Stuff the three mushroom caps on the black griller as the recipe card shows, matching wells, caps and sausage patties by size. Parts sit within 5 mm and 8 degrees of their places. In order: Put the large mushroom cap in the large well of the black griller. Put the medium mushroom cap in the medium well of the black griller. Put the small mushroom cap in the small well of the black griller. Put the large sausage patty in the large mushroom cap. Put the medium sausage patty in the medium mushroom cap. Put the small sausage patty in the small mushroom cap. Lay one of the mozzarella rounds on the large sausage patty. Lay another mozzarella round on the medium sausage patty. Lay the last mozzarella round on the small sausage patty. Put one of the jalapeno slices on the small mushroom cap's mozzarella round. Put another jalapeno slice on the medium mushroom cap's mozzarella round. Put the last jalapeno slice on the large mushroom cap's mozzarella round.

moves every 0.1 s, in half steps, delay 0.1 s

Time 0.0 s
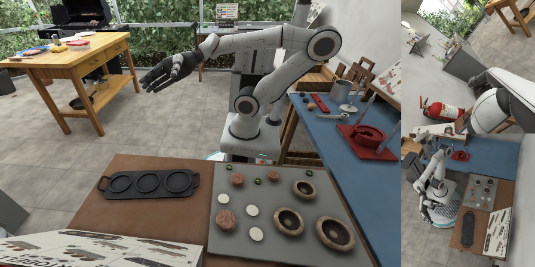C539 R457570423461517410415532543136t521485675i530648677m506649678r482650673l460647646e606545427

hold
Ri499500500m500497500
Ri497500500m500473498r500485502l500497502
Ri494500500m501438479r501441491l502469509
Ri493500499m502423446r502416458l509424494
Rm503444439r503429424l511413454
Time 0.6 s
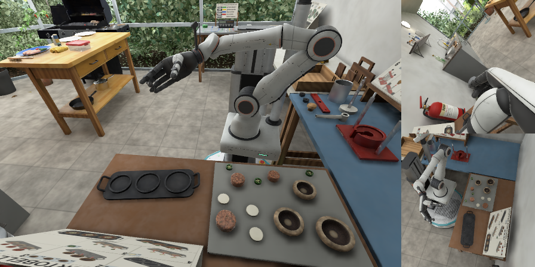C539 R457570423461517410415532543110t521484675i524647677m507585655r483589661l464610655e606545427

Rm502476456r501467433l506445432
Rm501495483r501494465l502484452
Rm500498491r501500492l499503479
Ri499501500m500500494r501501498l501501494
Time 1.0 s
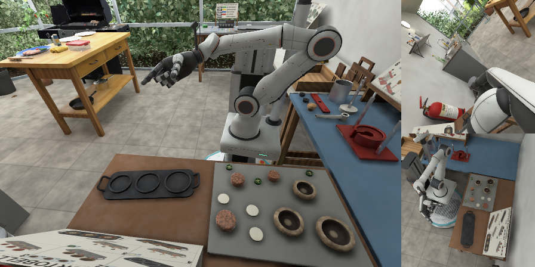C539 R457570423461517410415532543097t521484675i522643678m509562610r485557595l469554590e606545427

R498500497500498500500t500506501i499496500l501501495
R497502492502496499500t500511501i500490500
R497504485504492495500t500513501i500488500
R498506477505488494500t500513500i500489500
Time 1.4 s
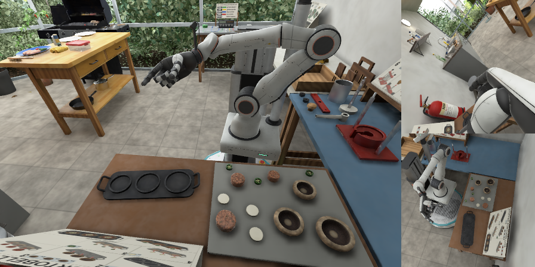C539 R456570422464518409414532540081t522495677i521633678m509562606r486557594l470555585e605543429

R496508468509484491500t500511500i500495500
R496510461509478489500t500506500i500497500
R496512454511474487500i500498500m500500499r500500499
R496514446512470486500t500506500i500493500m500500497r500500497l500500498
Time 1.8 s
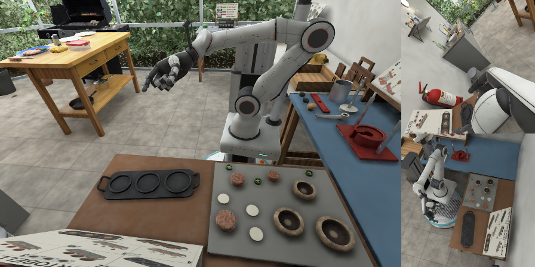C539 R457573413480527406412537529069t522505677i521627678m509562606r486557594l470555585e599538437

R499516441513470483500t500501500i500499500m500500499r500499500l501500500
R501518440515470484500i500502500m500500501r500500501
R504516438515468487500l500500501
R509518434515468487500
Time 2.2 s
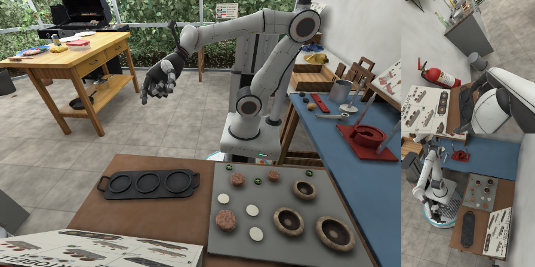C539 R458578399506538408412545513067t522506677i521627678m509562605r486557594l470555585e588531446

R516520427518470487500
R524522421519472489500
R536522417520472490500l501500500
R547520412523474494500
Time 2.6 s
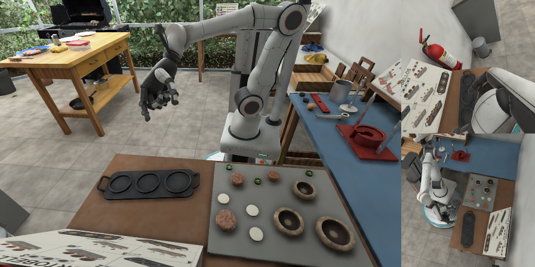C539 R465583383530549419415552500067t522506677i521627678m509562606r486557594l469555585e578528453

R557520412522478496500
R567518415520482500500
R574516422520484503500
R580516427518486504500
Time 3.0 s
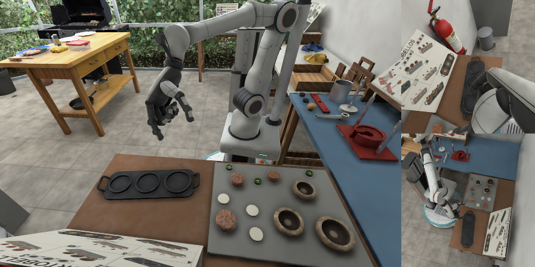C539 R480588365542562433415553497067t522506677i521627678m509562606r486557594l470555585e574527460

R584516432515490507500
R589516435513492508500
R593514440511492509500
R592516443510492510500
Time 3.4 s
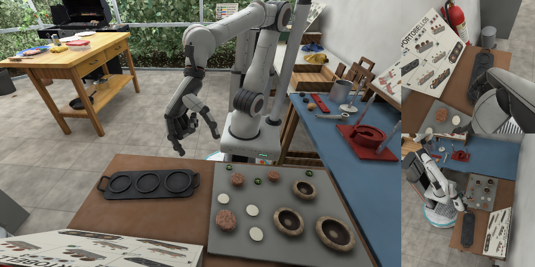C539 R500593351542571444413549497067t522506677i521627678m509562606r486557594l470555585e572528469

R594516446508492511500
R596518448505492511500
R597518449504492512500
R597520449504492512500
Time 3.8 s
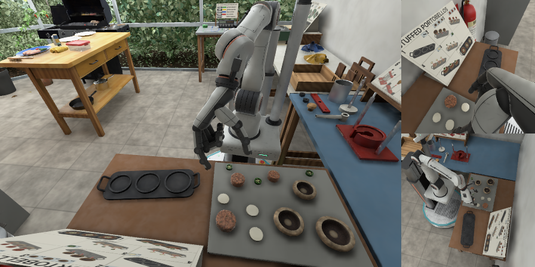C539 R520597339537578450408540495067t522506677i521627678m509562606r486557594l470555585e563528474

R600520450503494510500
R598522451501494512500
R598522454499492513500
R598524454499494513500
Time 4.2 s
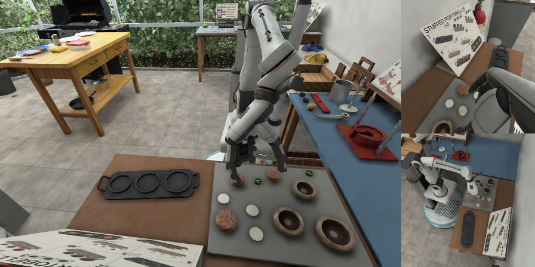C539 R542602329530583453405529491067t522506677i521627678m509562606r486557594l470555585e554526468

R597528457501494514500
R597532457499494516500
R597534457498494514500
R594538459498494514500
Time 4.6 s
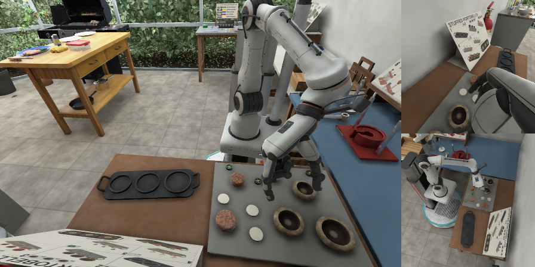C539 R564609319520586454402517488067t522506677i521627678m509562606r486557594l470555585e553524452

R589544463499496516500
R584548466498496514500
R570546471497496512500
R556542479497496510500
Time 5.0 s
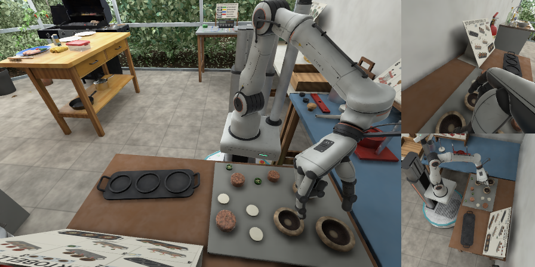C539 R582619312510588453401504486067t522506677i521627678m509562606r486557594l470555585e562526435

R538532485499498506500
R523522491500498503500
R512512496498498501500
R503502500
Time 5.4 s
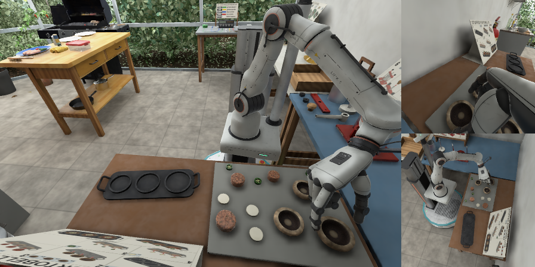C539 R588625309507588453401500485067t522506677i521627678m509562606r486557594l470555585e567528428

hold
R498498501
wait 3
R497498502
hold
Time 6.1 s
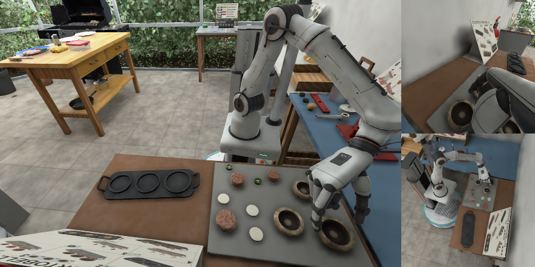C539 R588625309507588453401500485067t522506677i521627678m509562606r486557594l470555585e567528429

hold
hold
R501504494501500502500
R503514490
R503524493
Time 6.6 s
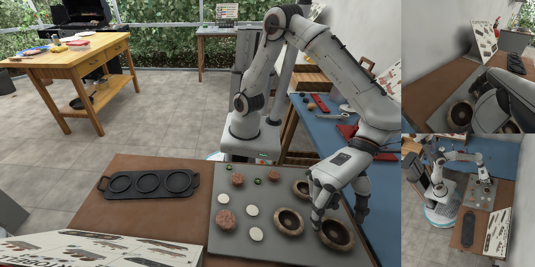C539 R589626308507588453401500485067t522506677i521627678m509562606r486557594l470555585e568528427

R499528498t500503500i500498500
R497528502t500505500i500496500
R498526504t500505500i500496500
R500516503t500505500i500495500
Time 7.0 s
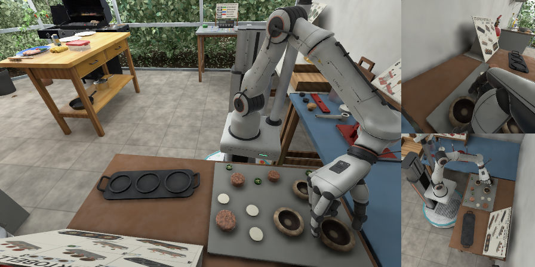C539 R589632307507588453401499485063t522509677i521625678m509562606r486557594l470555585e569529424

R498510501t500505500i500495500
Ri500495500
Rt499500500i500499500
Rt499504500i500496500m500500498r500500499l500500499
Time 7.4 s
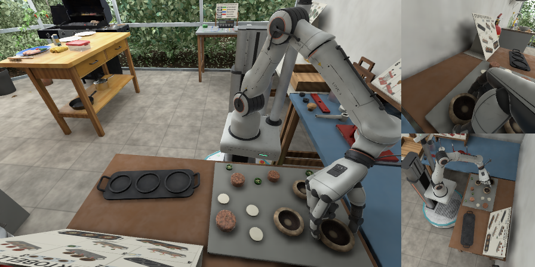C539 R589634307507588453401500485058t522512677i521621678m509562606r486557594l470555585e570530424

Rt500508500i501493500m500499495r500500496l500500496
Rt500511500i500491500l501501496
Rm500500495r500500496l501501496
R498496501t500511500i500490500m501500495r500500496l501501496
R498490501i501490500r500500496
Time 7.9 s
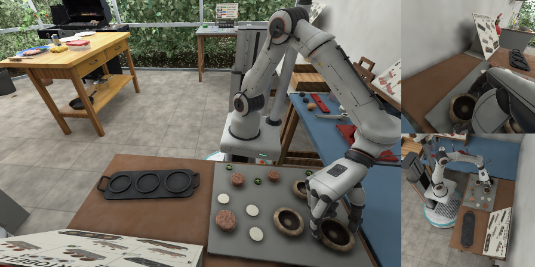C539 R589634307507588453401500485055t522514677i521619678m509561600r486557589l470556580e570530424

R498480501m500500496r500501496l501501497
R497464502t500510499m500500496r500501496l500501497
R490450507500504500500
R469444515500510500500m500500496r499501496l500501497
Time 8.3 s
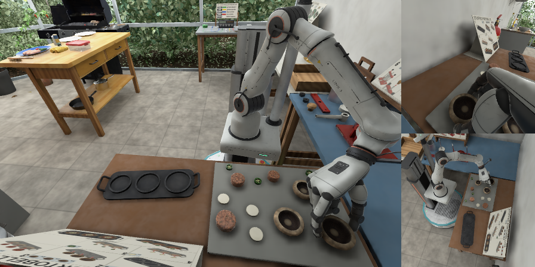C539 R588629308507588453401500485053t521515677i522618678m509561594r486558584l470558576e568528427

R443448527500516500500
R421462538500520500500t501509500i500490500m500501497r500501497l500501498
R407476543500524500500m500502498r500502498l500501498
R401488545500526500500
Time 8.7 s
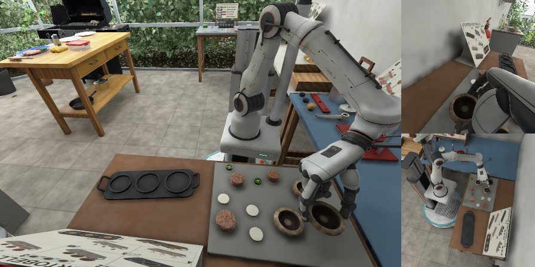C539 R574619314501588453400500498053t521515677i521618678m509562590r486559581l469559573e561526435

R400494546501528502500
R399498548500530503500
R401500547500532503500
R400500546501534502500
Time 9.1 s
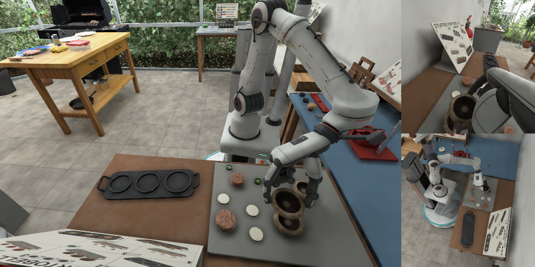C539 R552618324492588453402501518054t522515677i521617678m509563589r486560580l469559572e557525442

R400500546501534502500
R400498546501534502500
R400500546501534502500
R400500546501534504500
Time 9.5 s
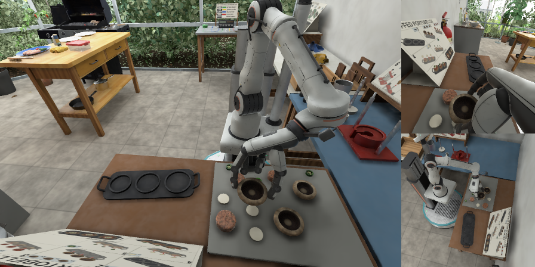C539 R530618333482588457409501542054t522515677i521617678m509563589r486560580l469559572e555525445

R400500546501534504500
R400500546501534502500
R400502543501532502500
R399506544501530504500
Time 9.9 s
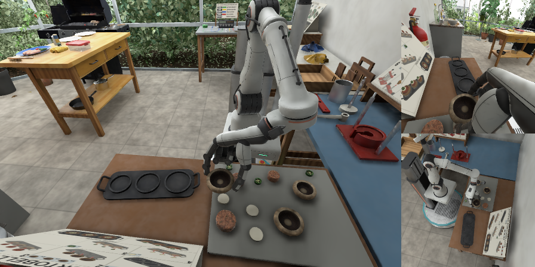C539 R507618343472588463422501562054t522515677i521617678m509563589r486560580l469559572e554525445

R401510545501528504500
R405516542501526502500
R414524538501524502500
R434532531501518504500
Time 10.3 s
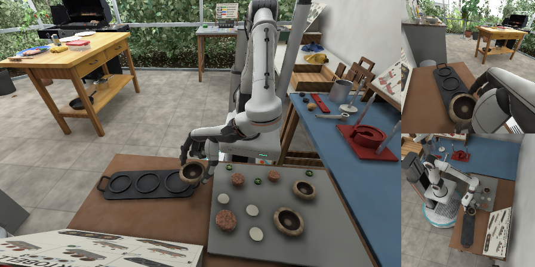C539 R486621353465589469435501576054t522515677i521617678m509563589r486560580l469559572e552525441

R454536521501514504500
R472534513
R488528504501506502500
R498514501
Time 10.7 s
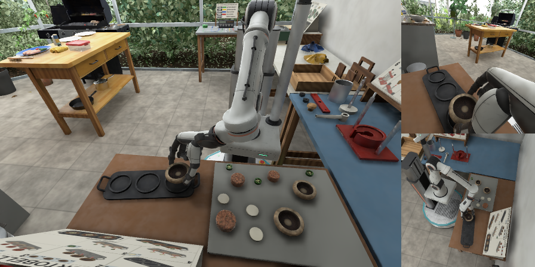C539 R476629357462588473442500581054t522515677i521617678m509563589r486560580l469559572e550526436

R501504502
hold
hold
hold
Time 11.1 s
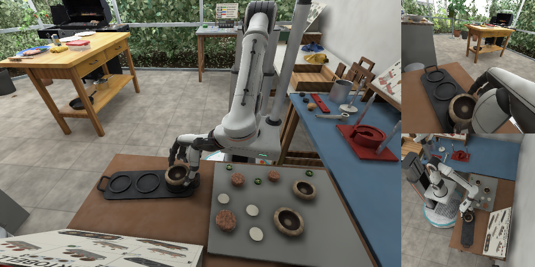C539 R477630357461588473443500582054t522515677i521617678m509563589r486560580l469559572e550526435

hold
R500500500
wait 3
R499500496
R499504491498500501500
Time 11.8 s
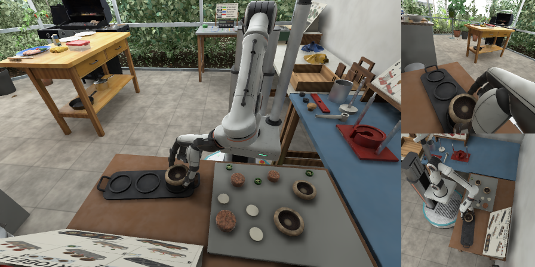C539 R476630356461588473443500582054t522515677i521617678m509563589r486560580l469559572e550526435

R500508493
R499512498t500507500i501493500r500501499
R500514503t500502500i500498500r500501500
R500516503t500499500i500501500r500499500
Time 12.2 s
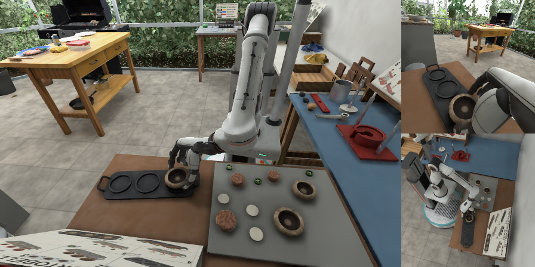C539 R476633355461588473443500582054t522515677i521618679m509563589r486561579l469559572e549526432

R501510502t500499500i500501500r500499500
R500506500t500498500i500502500
Rt500498500i500502500
Rt500495500i500505500m500499502r500500502l500499502
